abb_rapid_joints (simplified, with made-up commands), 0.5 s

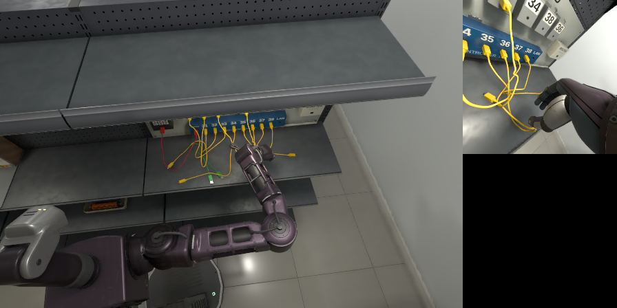R joints 72 107 -77 113 53 -72 80, 335 -559 1173, 5 -4 -100, 43 -90 6, 22, tips 13 22 105, 18 57 105, 3 56 105, -11 57 102, -23 58 92. Torso joints 837. Base. Camera -73 -320 2001, 48 -14 -87, -28 -96 -1
MoveAbsJ [71.6,106.7,-76.9,112.8,53.3,-71.9,80.3], v10, fine, tool0;
g_MoveTo 21.7;
Set_thumb [12.6,22.2,104.7];
Set_index [17.6,56.7,105.2];
Set_middle [3.2,56.4,105.0];
Set_ring [-10.7,57.1,102.2];
Set_little [-23.4,58.5,91.6];
Set_torso [836.9];
Set_base [0.0,0.0,0.0];

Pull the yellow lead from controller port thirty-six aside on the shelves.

MoveAbsJ [70.0,105.5,-79.4,112.6,51.3,-70.2,83.0], v50, fine, tool0;
g_MoveTo 21.6;
Set_thumb [12.5,22.3,104.7];
Set_index [17.6,57.0,105.2];
Set_middle [3.1,56.9,105.0];
Set_little [-24.1,58.4,92.3];
Set_base [0.1,0.3,0.0];
